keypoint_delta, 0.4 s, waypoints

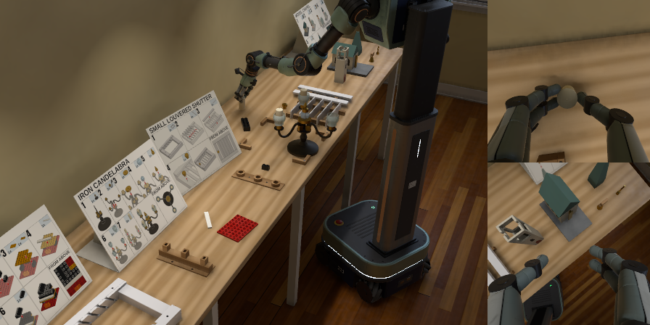R 683 1148 3042, -12 93 35, 89 -6 45, 62, tips 0 -40 146, 12 39 147, -12 39 147. L -2 1347 2692, -26 95 20, 61 0 80, 23, tips 0 20 145, 12 -20 146, -12 -21 146. Base. Camera 1424, 0 54 84, 100 0 0

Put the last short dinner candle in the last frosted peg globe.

R500500500497500497505499501t500500500i500500500 L530427484490499492507498518t500492498i500507498m500506499
